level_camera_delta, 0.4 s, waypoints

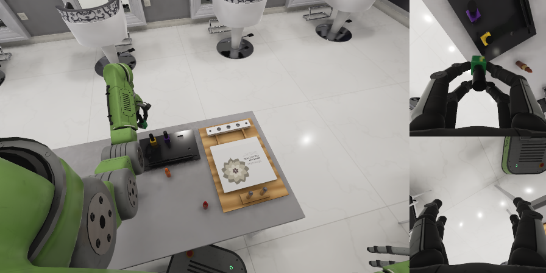R 571 682 7, 0 100 0, -96 0 27, 126, tips 18 -74 147, 18 74 147, -18 74 147, -18 -74 147. L -295 694 545, 0 100 0, -34 0 -94, 21, tips 18 19 147, 18 -18 147, -18 -5 145, -18 6 145. Base. Head 16 56. Camera 832, 0 83 55, 100 0 0

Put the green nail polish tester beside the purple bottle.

R500500500i500500500m500500500r500500500 L527501521500539500486t500491497i500514495m500510496r500491496 B500500500
